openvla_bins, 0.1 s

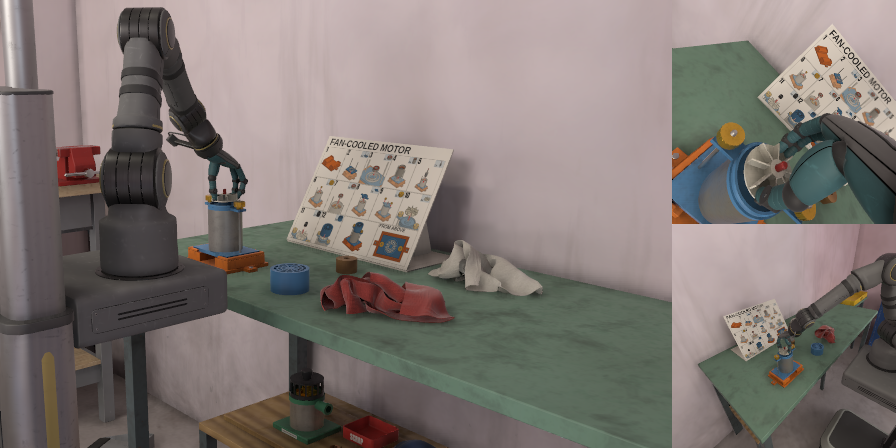R -251 -66 1840, -3 97 22, 73 -13 67, 43, tips 13 12 105, 19 66 105, 6 69 105. Base. Camera 463, 1 -98 -20

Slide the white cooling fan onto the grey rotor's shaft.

128 124 127 128 128 128 89 127 122 129 128 132 129 128 132 129 128 128 128
